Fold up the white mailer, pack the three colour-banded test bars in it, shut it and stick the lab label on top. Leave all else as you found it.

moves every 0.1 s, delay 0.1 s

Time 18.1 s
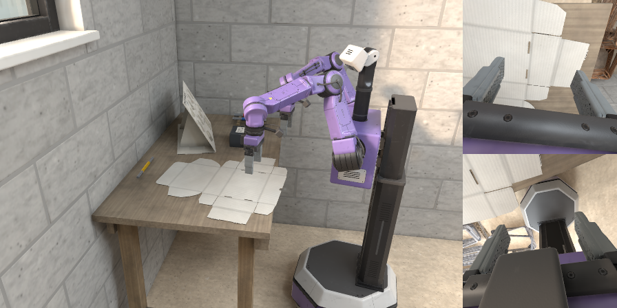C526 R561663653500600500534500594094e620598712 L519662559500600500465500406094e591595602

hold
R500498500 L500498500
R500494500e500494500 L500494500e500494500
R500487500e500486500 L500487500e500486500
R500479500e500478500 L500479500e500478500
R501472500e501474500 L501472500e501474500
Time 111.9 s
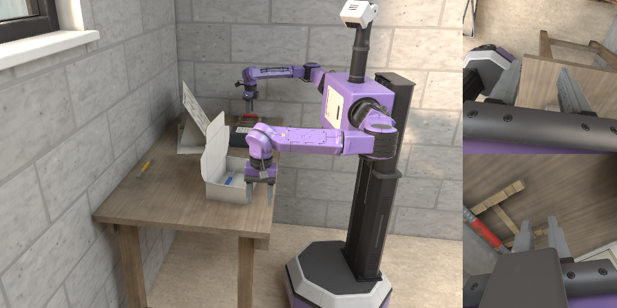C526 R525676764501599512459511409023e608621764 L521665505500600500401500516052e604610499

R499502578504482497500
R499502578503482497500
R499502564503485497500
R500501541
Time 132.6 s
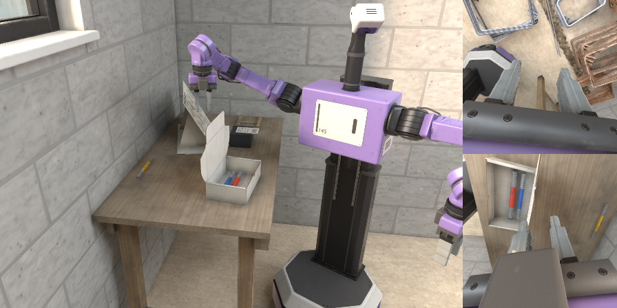C526 R473614579500600500401500489030e496591653 L635665441500600500422500437052e695610499

hold
hold
R486507517500501501500
R470515534500503502500
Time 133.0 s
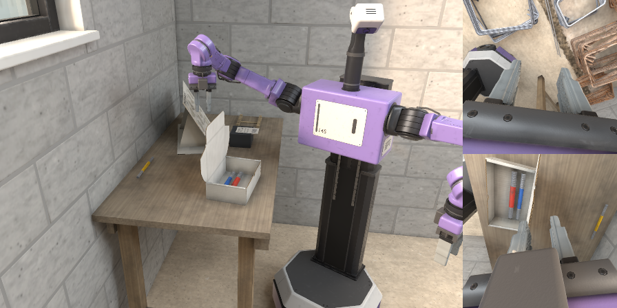C526 R472614579499600500401499489030e496592653 L635665441500600501422500437052e695610499

R458521548500504502500
R454523553500505502500
R453523553500505503500
R454522552500505503500
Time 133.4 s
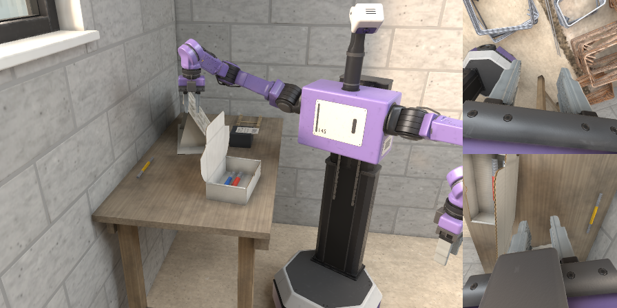C526 R458622596497600500400497494030e496601663 L635665441500600500422500437052e695610499

R454522552501504503500
R454523553501504503500
R453524553501504503500
R454525553501505503500
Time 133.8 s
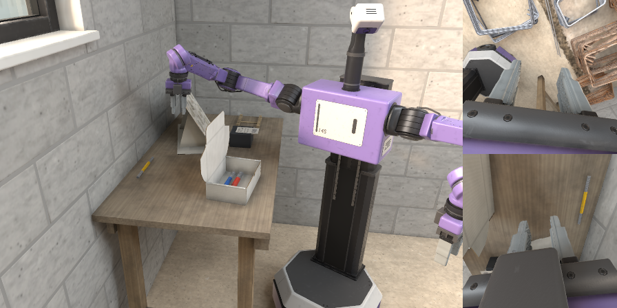C526 R443629613494600500400494499030e497609670 L635665441500600501422500437052e695610499

R454528551501505504500
R456532548501505504500
R457539543500505504500
R459546538500505504500
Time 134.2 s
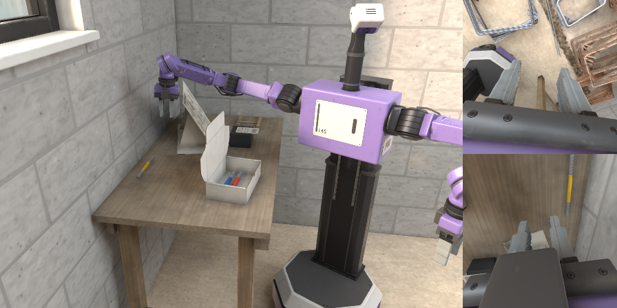C526 R428639629491600501400491504030e498614673 L635665441500600500422500437052e695610499

R463554532500506504500
R466559525501506505500
R470563519501506505500
R473565514500505505500
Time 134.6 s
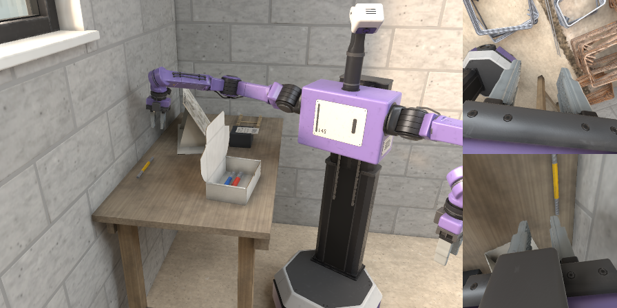C526 R417658639488599502401488511030e498617673 L635665441500600500422500437052e695610499

R475567511500505505500
R477564509500505505500
R483546507
R490524504
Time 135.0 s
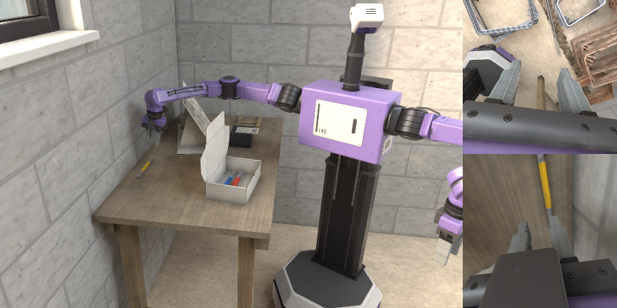C526 R409679642484599503403484517030e496617670 L635665441500600500422500437052e696610499

hold
hold
hold
hold
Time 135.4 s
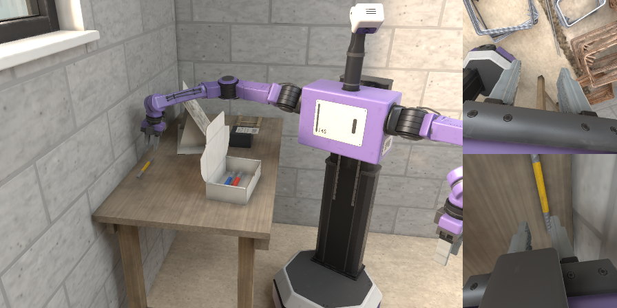C526 R408681642483598503403483517030e496617669 L635665441500600500422500437052e695610499

hold
hold
R500501499
hold
hold
